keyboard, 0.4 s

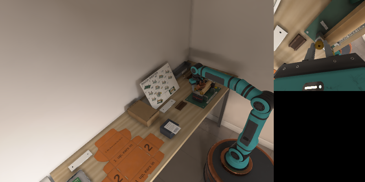R 399 1129 1281, 0 100 0, 96 0 29, 29. Base. Camera 1269, -8 64 76, 99 13 0

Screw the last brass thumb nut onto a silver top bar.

> f9 x6
